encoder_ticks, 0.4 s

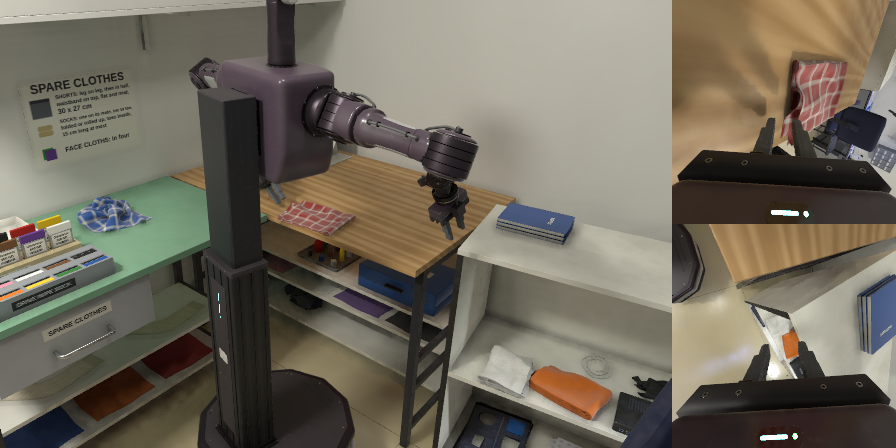R joints 62 88 -83 130 -52 -29 31, 411 -319 971, 42 0 -91, 91 1 42, 40. L joints 64 86 -121 84 -18 48 -70, 306 420 838, 17 -70 -70, 16 -68 72, 25. Torso joints 820. Base. Camera -736 -1204 1661, 57 70 -43, 78 -62 2
2757,3051,1099,3524,1456,1720,2398,40,2773,3032,668,3000,1843,2593,1253,25,820,0,0,2048

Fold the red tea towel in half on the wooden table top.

2757,3050,1099,3523,1455,1720,2399,40,2754,3068,663,3041,1852,2579,1233,25,820,0,0,2048
